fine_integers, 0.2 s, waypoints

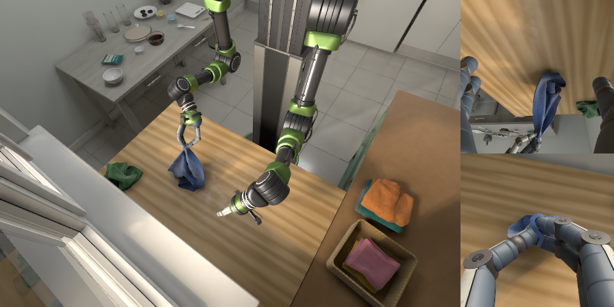R 493 -110 1006, 71 21 -67, 33 -94 5, 0, tips 0 -6 142, 12 7 145, -12 6 144. L 590 205 1011, -15 -38 -91, 94 -35 -1, 126, tips 0 73 146, 12 -71 147, -12 -71 147. Base. Camera 820 407 1833, -40 -35 -85, -57 82 -7
49264,-10966,100564,-27544,-4988,-12276,0,0,-601,14176,1152,723,14457,-1151,643,14395,59008,20529,101129,23542,16330,-5051,12610,0,7255,14570,1152,-7128,14684,-1151,-7142,14692,0,0,0

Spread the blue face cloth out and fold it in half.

47940,-9848,102799,-27166,-5455,-12874,0,0,789,13384,1151,-426,13917,-1151,-421,13901,59029,20512,101124,23543,16331,-5044,12610,0,7198,14575,1152,-7119,14691,-1152,-7133,14699,4,4,1
